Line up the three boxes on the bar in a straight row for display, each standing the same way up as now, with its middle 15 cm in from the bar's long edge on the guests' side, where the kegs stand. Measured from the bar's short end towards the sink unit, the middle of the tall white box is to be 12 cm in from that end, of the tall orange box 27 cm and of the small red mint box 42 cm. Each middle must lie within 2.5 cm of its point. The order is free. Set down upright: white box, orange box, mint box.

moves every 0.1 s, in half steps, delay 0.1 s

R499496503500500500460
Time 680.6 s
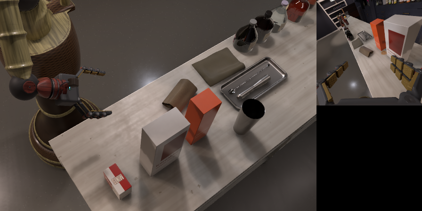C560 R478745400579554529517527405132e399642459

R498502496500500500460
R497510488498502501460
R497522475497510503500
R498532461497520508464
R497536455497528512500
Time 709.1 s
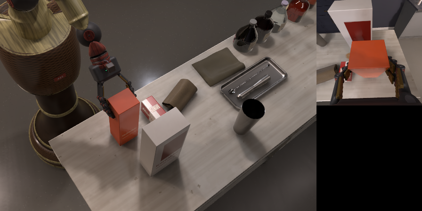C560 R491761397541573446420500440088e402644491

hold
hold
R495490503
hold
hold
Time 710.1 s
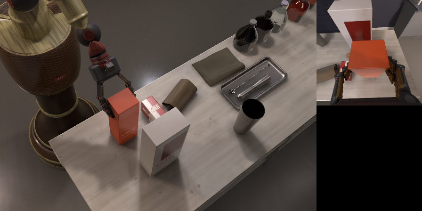C560 R491761397541573446420500440087e402644492

R496496502499500498539
hold
hold
hold
hold
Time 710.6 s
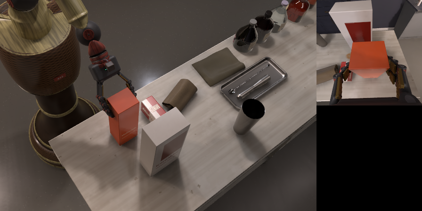C560 R491760398542573445420501440098e402645492

hold
hold
hold
hold
hold
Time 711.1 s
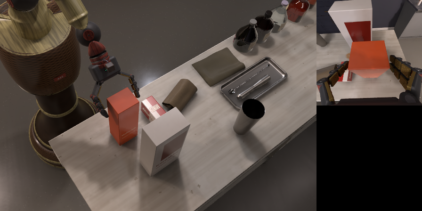C560 R491761397542573445420501440127e402645492

hold
R497490499
R497478499497500499500
R497456499494500496500
R496434500490500493500
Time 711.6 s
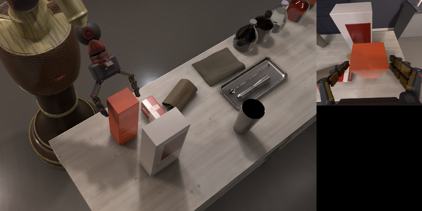C560 R491757397542571444420500440127e400644494

R497414497489498490500
R498408492487492486500
R502420481485484487500
R504440472486474489500
R505460467488468488500
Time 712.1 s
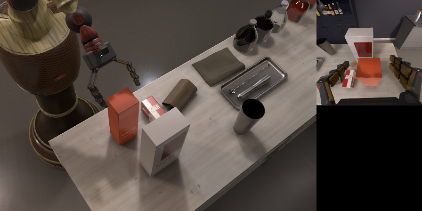C560 R492737394555560442427500431127e393642500

R505470467491466489500
R504472470492464488500
R503470472493464490500
R503474472497464493500
R504474470497464495500
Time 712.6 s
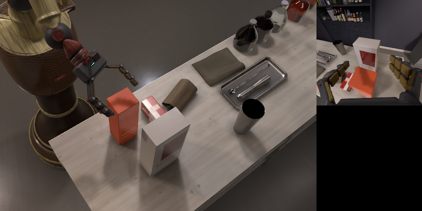C560 R494731387574552457450501413127e394641493

R505478467499462498500
R505482467501462502500
R505482467502464504500
R503482468501464506500
R504484470502464508500
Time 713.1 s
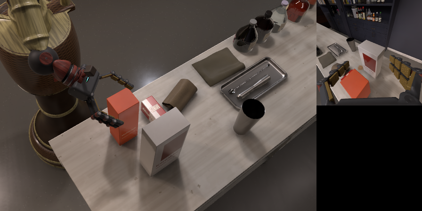C560 R496727377584553487485501401127e400642472

R503486468501464511500
R507488468501464511500
R507488468499466512500
R509492467499466512500
R510492469498464510500
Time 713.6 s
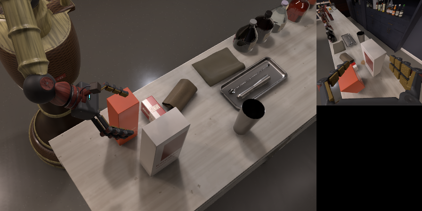C560 R498725368577562514517501401127e407650452

R513494470498464510500
R515496471497464508500
R518500472496464506500
R521504473495464504500
R529510473495468503500
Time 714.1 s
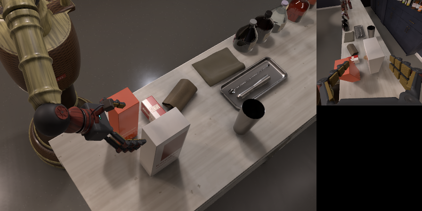C560 R502725359564568536548501412127e416666432

R540518473496472502500
R539524484498480501500
R532522498
R518510510
hold
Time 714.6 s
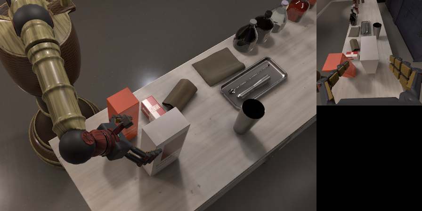C560 R511731355556570544560501420127e425682421

R497494508499500498500
hold
hold
hold
hold
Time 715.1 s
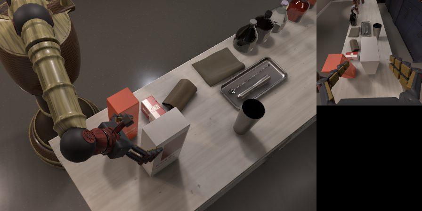C560 R511731355557570544561501420127e425683421

hold
R496492511
hold
hold
hold
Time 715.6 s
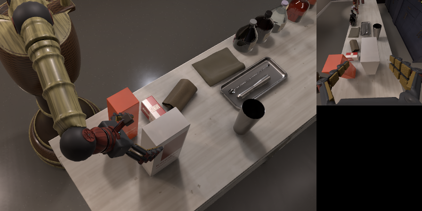C560 R511730356557570543560500420127e425682422

hold
R507508510
R516520519
R535540532
R551556543
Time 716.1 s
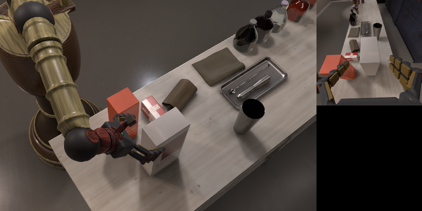C560 R515735358557570544560500420127e427681423

R557562547
R551558543
R537542532
R521526521
R505508511
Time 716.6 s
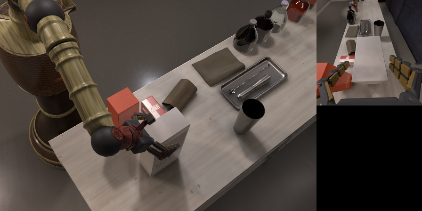C560 R527748367557570544561500420127e433682427

hold
hold
hold
R498498501
hold
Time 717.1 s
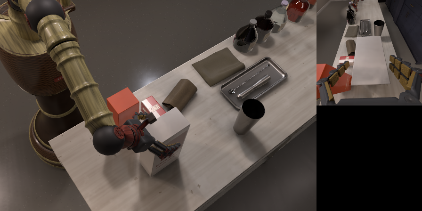C560 R527749367557570544560500420127e433682427

R497498503500500500460
R495496503500500500460
R495496503500500500460
hold
hold
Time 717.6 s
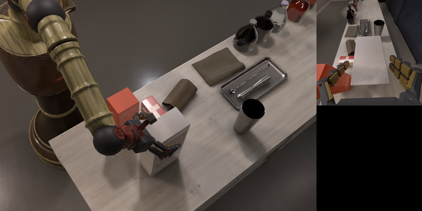C560 R527749367557570544560501420124e433682427

R497496503499500498460
R497496503499500498460
R496496502500500500461
hold
hold
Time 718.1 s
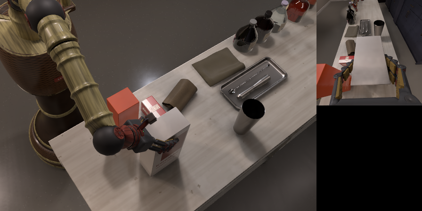C560 R527749367557570543560500420081e433682427

hold
hold
hold
hold
R495488504
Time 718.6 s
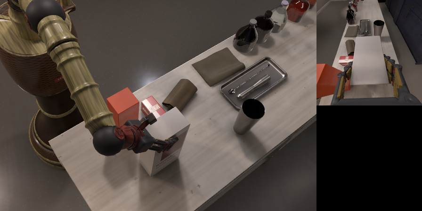C560 R527749367557570543560500420079e433682427

R489476501
R471458494
R449440484
R424436473
R404438469
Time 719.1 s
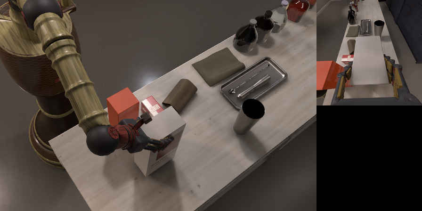C560 R519742364556570544561501420079e428677427

R397452464
R402462464
R403476466499502498500
R403478470
R400480478499502498500
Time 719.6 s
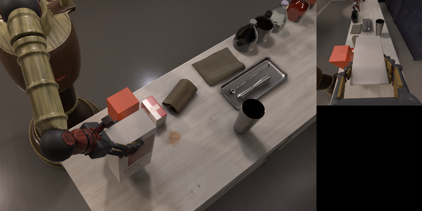C560 R493735355557570542560500420079e415673425

R398480490497500499500
R399490511
R405498533502498499500
R419510557504498500500
R435518570
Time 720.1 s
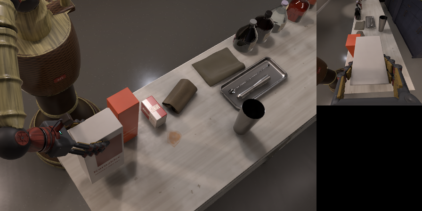C560 R468736358558570542559499420079e403664431

R452528573503498501500
R463534563
R477532541
R490522518
R498508505
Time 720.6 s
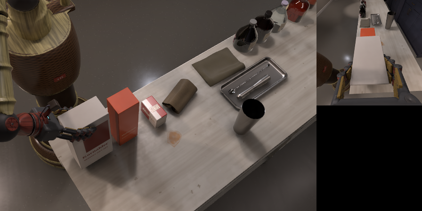C560 R460745371557570543560500420079e399658438

hold
Re504520489
hold
hold
hold
